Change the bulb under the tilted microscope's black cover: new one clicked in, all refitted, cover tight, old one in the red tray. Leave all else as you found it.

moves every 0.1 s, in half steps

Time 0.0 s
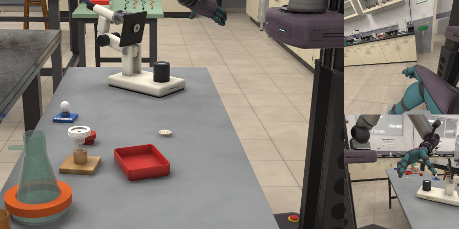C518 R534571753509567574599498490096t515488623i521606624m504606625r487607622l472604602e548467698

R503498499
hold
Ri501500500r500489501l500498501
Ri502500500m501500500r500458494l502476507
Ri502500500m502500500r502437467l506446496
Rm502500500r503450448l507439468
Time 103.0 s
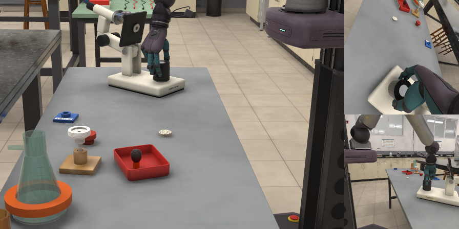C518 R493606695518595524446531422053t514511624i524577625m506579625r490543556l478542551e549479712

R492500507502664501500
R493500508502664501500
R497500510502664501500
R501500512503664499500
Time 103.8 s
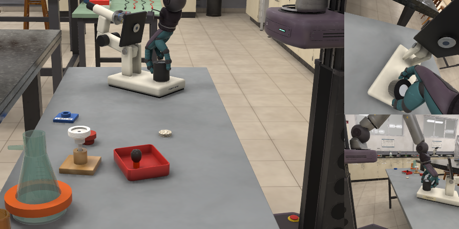C518 R492606697521595477433531568053t516511624i525578625m507579625r490543556l478542551e533469669

R512500507503656499500
R510498503503638499500
R508498502501614498500
R506498501501576498500
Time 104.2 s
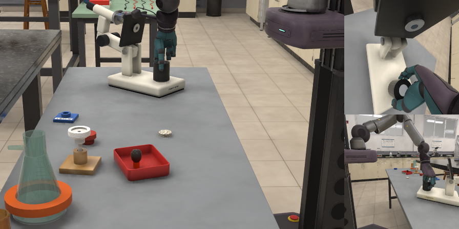C518 R493606697501595470495530595053t516511624i525578625m507579625r490543556l478542551e526482635

hold
hold
hold
Rt500518498
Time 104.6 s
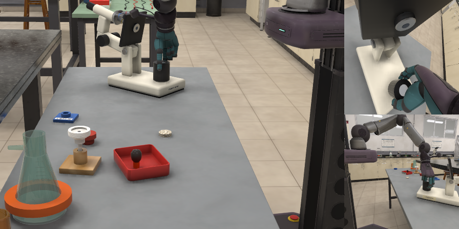C518 R493606697498595470507530595053t516511624i524578625m507579625r490543556l478542551e525487629

hold
R503500499t499515499i499492499m500492499
Rt500506500i499497500m500497500
R503500499498498499500t500499500i500501500m500501500
R503500499498496499500t500497500i500503500m500503500
R502500501498492499500t500495500i500504500m500505500
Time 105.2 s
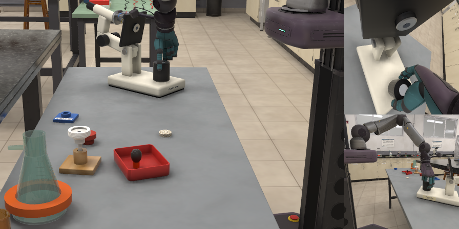C518 R493606697499595470506530595058t516509625i525581625m507582626r490543556l478542551e525487629

R500500500499474502500t499493500i499509500m500508500r500499502l500500502
R497500501499450502500t499497500m500506500r500498506l501498505
R496500498499412502500i499504500r500499504l501497506
R496500498498380499500m500500499r500499507l500499503
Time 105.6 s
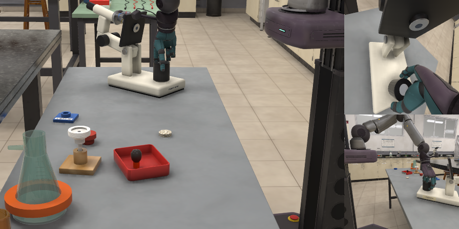C518 R493607696508595470477531592069t515504625i524589626m507589626r490541561l479540556e526482636

R496498495500358500500l500500502
R494496494499348502500t500501500r500499504l500500502
R492492493500344504500r500500502
R493490492500340504500
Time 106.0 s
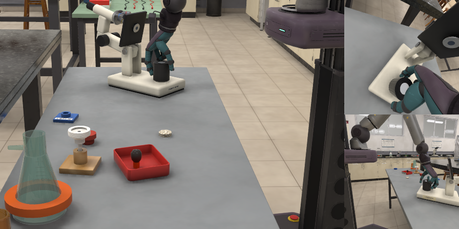C518 R493607696528595484418532547068t515505625i524588626m507588625r490540566l478540558e532470669

R493490492500338504500l500500501
R496492491500338504500
R499494493498338504500
R506496494498338504500l501499501
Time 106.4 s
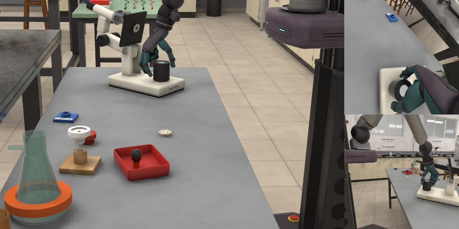C518 R493606695531595508408532477068t515505625i524588626m507588625r490540566l478540559e543471697

R509498496497338501500e542556607
R511498497497338501500
R511500497498338499500
R512500499499338502500
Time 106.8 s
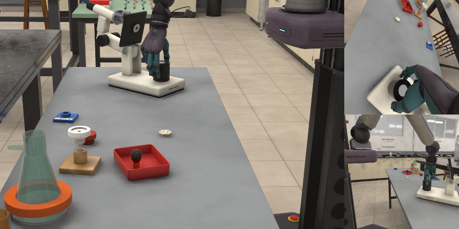C518 R493606695511595529468531410068t515505625i524588626m507588625r490540566l479539560e549479712

R512500502499338502500
R513498505500340500500
R512498504500360500500
R507498504500384500500
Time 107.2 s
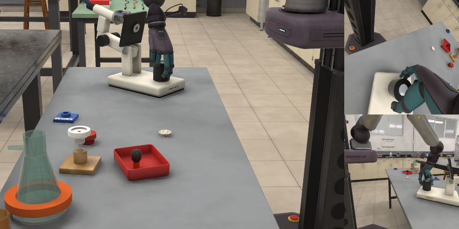C518 R494606696485595527544531416068t515505625i524588626m507588625r490540566l479539560e547486716

R504498500500422500500
R503498499
R503498499
hold
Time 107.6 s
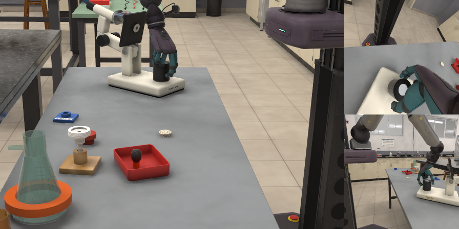C518 R494606696479595523564531430068t515505625i524588626m507588625r490540566l479539560e546487716

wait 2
Rt500503500i500497500m500497501
R503500499500502500500t500505500i500496500m500495501
R503500499500504500500i500496500m500495500
R503498499500510500500t499504500i500496500m500495500
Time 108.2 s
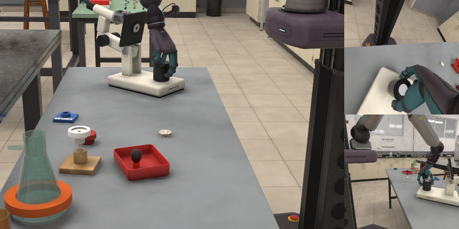C518 R494606696479595523564531430060t516509625i523585626m507584626r490540566l479539560e546488716

R501498498500528500500t499504500i500496500m500495500
R499498497500554500500t500499500i500496500m500495500
R497498496500592500500i500495500m499500500
R496498495500624500500t501500500i500500499m500499500
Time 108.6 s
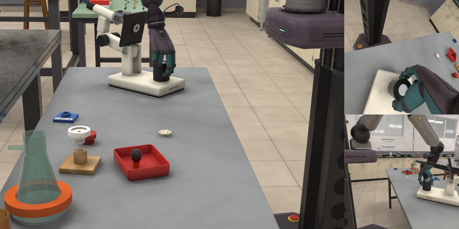C518 R494606696485595527545531416057t514509624i524581626m506581626r490540566l479539560e547486716

R493498496500646500500t501511500i500497500m500495499r500500499l500500499
R490500497500656500500t502521498i499492499m500490498r500500497l500500497
R491500500500660500500t502527496i499487499m499486497
R493500501500662500500r500500497l501500497
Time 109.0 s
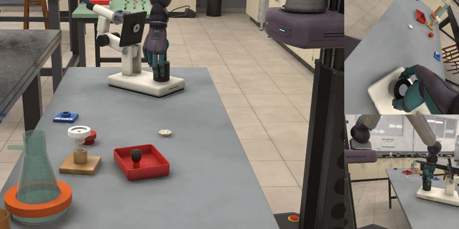C518 R493606696510595529471531409053t516512625i524579625m506580625r490540564l479539557e549481714

R492498502502662501500t501526495i499486498m499484496r500500497l501501497
R493498505502662501500i499487498
R496498507503662499500r500500497l500500498
R498498508503662499500r500500497l500500498
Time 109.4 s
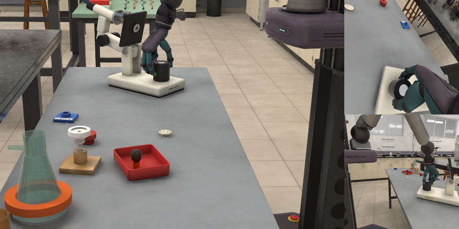C518 R493606696529595511412531464052t515512624i524578625m506580625r490540560l479540554e546473703

R501498510503662499500
R503500511503662499500
R506500510502662496500m500485497r499501498l500501499
R509500509502662496500
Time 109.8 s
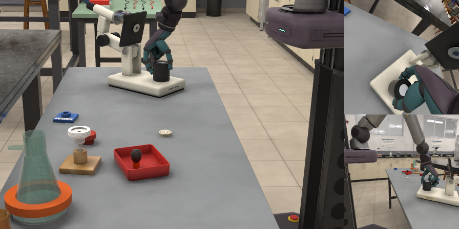C518 R493606696526595484416531545052t515512624i524578625m506580625r490540558l479540552e535468677

R510500507502662496500
R511498506502656496500t500526496r500501499l500501499
R510496503501636498500
R508496502501608498500
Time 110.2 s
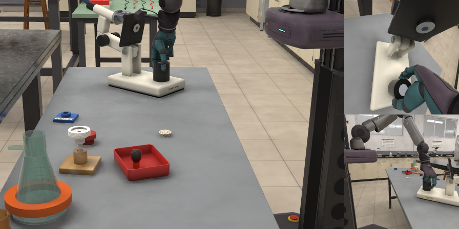C518 R493606697506595470477530593052t516512624i524578625m506580625r490542556l478541551e526479640

R506498501499570497500r500502499
R504498500
hold
hold
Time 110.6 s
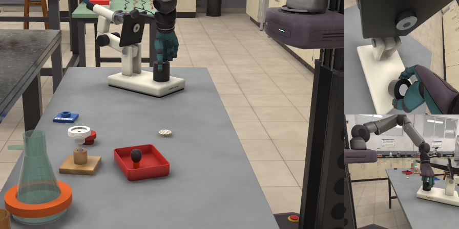C518 R493606697498595470506530595052t515512624i524578625m506580625r490543556l478542551e525487629

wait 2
Rt500519498i499490499m500488498
Rt500507500i500497500m500496500
R503498499497496501500t500499500i500501500m500501500
R503498499497492501500t500497500i500503500m500503500
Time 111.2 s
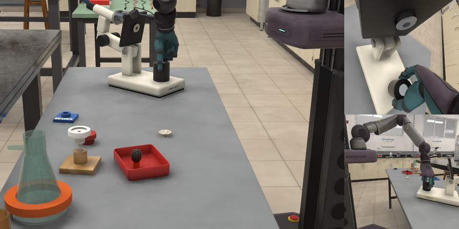C518 R493606697498595470506530595055t516511625i525580625m507581626r490543556l478542551e525487629

R500498500497472501500t500496500i500505500m500505500
R498500499497446501500t499493500i499509500m500507500r500498504l500499504
R496500498498408499500t499495500i499507500l500499503
R495500497498376499500t500498500i499503500m499502500r500498507l501498506
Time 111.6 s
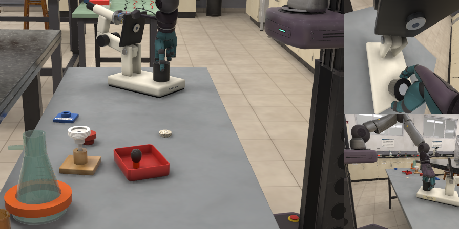C518 R493606696506595469484531594069t515505625i524588626m507588626r490542559l478541554e526481637

R496500495500354500500r500499504l500499503
R494496494499344502500t500501500r500500504l500500503
R492492493500338504500r500500502l500500502
R490490493499338506500r500500502l501499502
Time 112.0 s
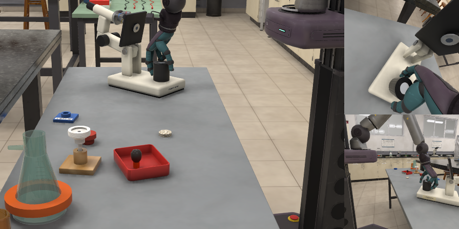C518 R494607696528594482422533553068t515505625i523588626m506588626r490541564l478540558e533470670

R493492492499336506500r500500502l501500501
R498492492497338505500l501500501
R502494492498338504500r500500501l500500501
R506496494498338504500e550550622
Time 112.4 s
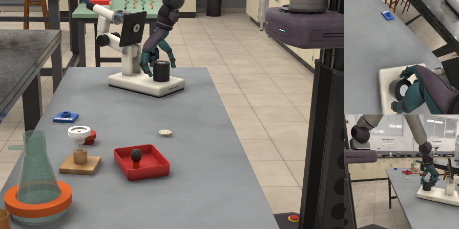C518 R493606695531595509409532474068t515505625i523588626m506588626r490541566l479539559e544471699

R507498495499338502500
R511500497499338502500
R513500498499338502500
R513500500497338501500
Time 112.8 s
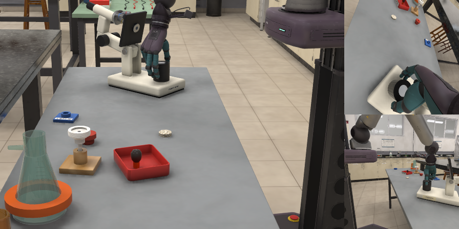C518 R493606695512595529462531413068t515505625i523588626m506588626r490541566l478539560e548479712

R512498502498338499500
R512498504500342500500
R509498505500364500500
R507498504500390500500
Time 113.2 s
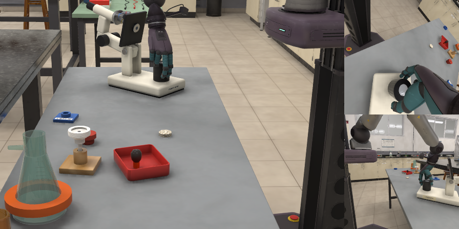C518 R494606696487595528540531414068t515505625i523588626m506588626r490541566l478539560e547486716

R504498502500430500500
hold
hold
hold
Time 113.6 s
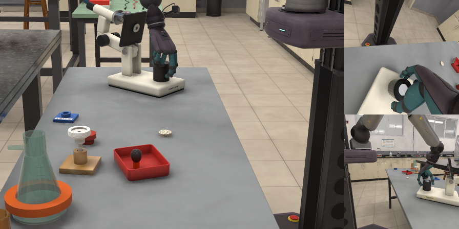C518 R494606696479595523564531430068t515505625i523588626m506588626r490541566l478539560e546487715

R503500499
hold
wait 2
Rt500504500i500496500m500495500
R503498499500502500500
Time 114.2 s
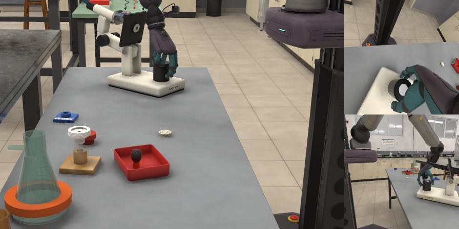C518 R494606696479595523564531430064t515507625i523586626m506586626r490541566l478539560e545487715

R501498498500504500500t500504500i500496500m500495500
R501498498500508500500t500504500i500496500m500495500
R501498498500528500500t500504500i500496500m500495500
R499498497500554500500t500499500i500495500m500498500
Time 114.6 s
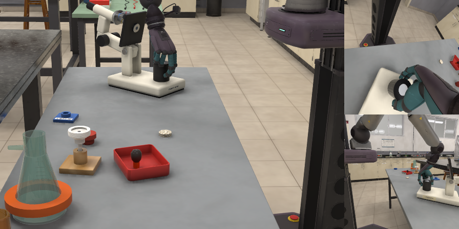C518 R494606696481595524559531425057t515510625i523581626m506581626r490541566l478539560e546487715

R497498496500592500500i500495500m500500499
R496498495500624500500t501504500i500499500m500497499
R493498496500646500500t501515499i499494499m500492498r500500498l500500498
R492498498500656500500t502525496i499489498m500488497r500500497l501500497
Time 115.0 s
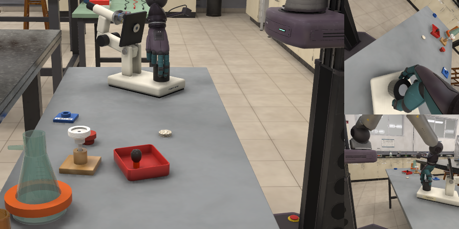C518 R494606696500595531502531405054t515511624i524580625m506580625r490541565l478539559e548484715

R491498500500660500500t502527496i499487498m500487497
R493498501500662500500t502527495i499486498m500485497r500500497l501501497
R494498503500662500500r500500497
R495498504502662501500l500500498
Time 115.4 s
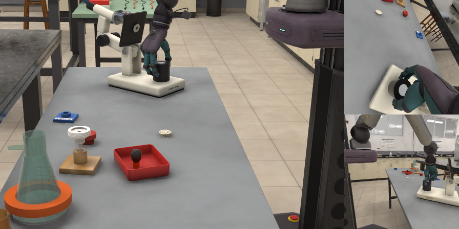C518 R493606696521595522436531430052t515512624i524579625m506579625r490541562l479540555e548477710

R497498505503662499500r500500497l500500498
R499500506503662499500
R501500507503662499500r500501497l500501498
R504500509504662497500
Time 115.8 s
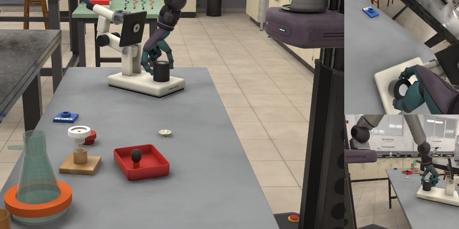C518 R493607696530595494406531515052t514512624i524579625m506580625r490541558l479540553e541469692

R507500508502662496500
R510500507502662496500i498487498r499501498l500501498
R511500506502662496500
R509498505501656498500
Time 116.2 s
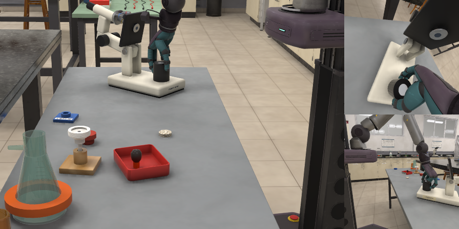C518 R493607697515595473452531582052t516512624i524579625m506580625r490542556l478541551e529472658

R508498502501636498500
R506498501501608498500
R504498500499570497500
R503498499499538497500
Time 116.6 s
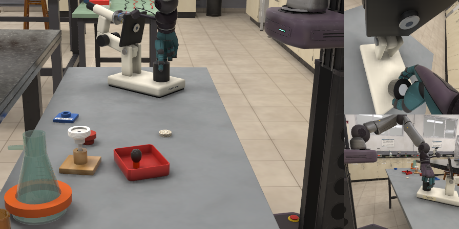C518 R493606697499595470503530595052t515513624i524579625m506580625r490542556l478542551e525486631

hold
hold
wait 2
Rt501519498i499490499m500489498r500501500
R502498501497498501500t500507500i499496500m500496500
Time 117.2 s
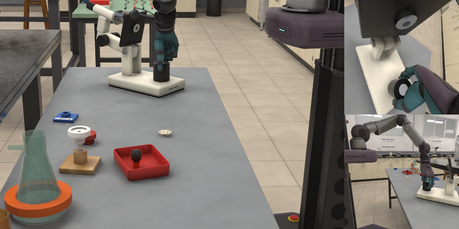C518 R493606697498595470507530595052t515513624i524579625m506580625r490542556l478542551e525488629

R502498501497496501500t500499500i500501500m500501500r500499500
R502498501497490501500t500497500i500503500m500503500r500499500
R500500500497472501500t500496500i500505500m500505500
R498500499498446499500t500493500i500508500m500508500r500500503l500499503
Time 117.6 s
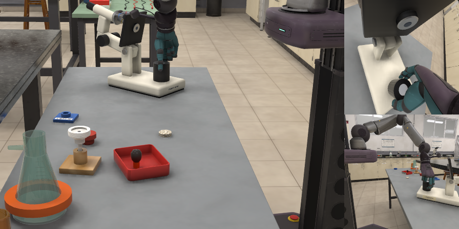C518 R493606697500595469502531595059t515509624i524583625m506583626r490542556l478542551e525486631

R496500498498408499500t500495500i500506500m501506500r500499503
R495500497500376500500t500498500m501503500r500499507l501498506
R496500495499354502500i499500500l501499503
R494496494499344502500m500499500
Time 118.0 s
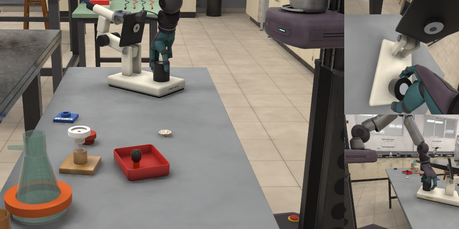C518 R493607696518595473451532581069t515505624i524588626m507589626r490540563l479539556e528474652

R492492493500340504500r500500502l500500502
R491490491500338504500r500500502
R493492492499336506500r500500502
R498492492497336505500l500500502
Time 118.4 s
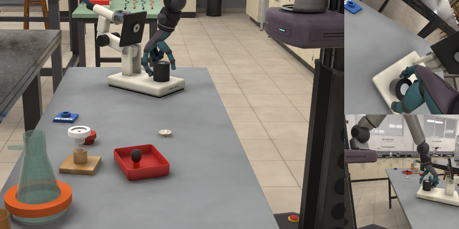C518 R493607695532595495407533515068t515505624i523588626m506588626r490540565l478539558e538469686

R501494494498338504500r500500501
R506496494498338504500l501500501e551548621
R509498496499338502500
R512500495497338501500
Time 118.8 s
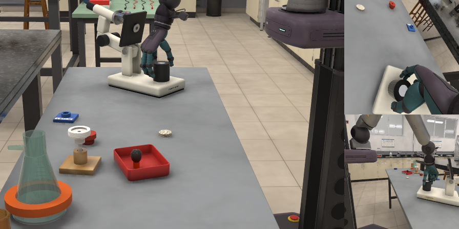C518 R493606695523595521429531437068t515505624i523588626m506588626r490540566l479539559e547475707

R513500498497338501500
R513500500498338499500
R512498502500338500500
R512498504500342500500
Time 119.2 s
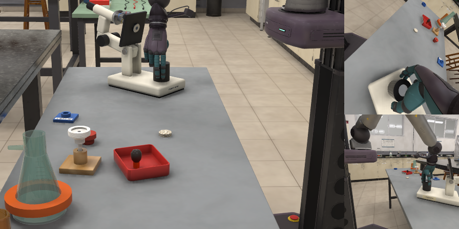C518 R494607696499595531503531405068t515505624i523588626m506588626r490540566l479539559e548483714

R509498505500364500500
R507498504498392499500
R504498502500430500500
hold
